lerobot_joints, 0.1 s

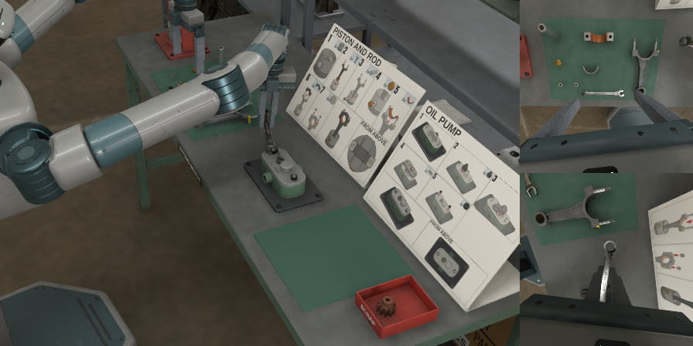R joints 106 13 -113 59 -63 84 158, 740 -99 872, -5 2 -100, 89 -45 -5, 17. L joints 104 33 -88 86 101 -100 54, 658 198 954, 0 0 -100, 0 -100 0, 128. Torso joints 543. Base. Camera -193 -1442 1958, 45 65 -61, 84 -55 2
{"right_j1.pos": 106.0, "right_j2.pos": 12.7, "right_j3.pos": -113.3, "right_j4.pos": 58.8, "right_j5.pos": -63.5, "right_j6.pos": 83.6, "right_j7.pos": 157.9, "right_grip.pos": 13, "left_j1.pos": 103.9, "left_j2.pos": 32.7, "left_j3.pos": -88.4, "left_j4.pos": 85.5, "left_j5.pos": 101.0, "left_j6.pos": -100.0, "left_j7.pos": 54.0, "left_grip.pos": 100, "t1.pos": 543.0, "forward.pos": 0.0, "left.pos": 0.0, "turn_left.pos": 0.0}

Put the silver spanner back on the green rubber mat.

{"right_j1.pos": 107.2, "right_j2.pos": 13.7, "right_j3.pos": -113.9, "right_j4.pos": 62.3, "right_j5.pos": -66.1, "right_j6.pos": 81.0, "right_j7.pos": 158.8, "right_grip.pos": 0, "left_j1.pos": 103.8, "left_j2.pos": 32.6, "left_j3.pos": -88.5, "left_j4.pos": 85.3, "left_j5.pos": 101.0, "left_j6.pos": -100.0, "left_j7.pos": 53.9, "left_grip.pos": 100, "t1.pos": 543.0, "forward.pos": 0.3, "left.pos": -0.1, "turn_left.pos": 0.0}
